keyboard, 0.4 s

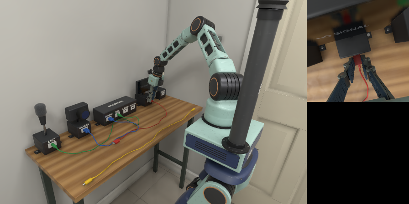R 11 562 1283, -17 98 14, 62 0 79, 20. Base. Camera 622, 2 42 91, 100 -4 0

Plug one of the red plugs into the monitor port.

> d1 f1 s2 z14
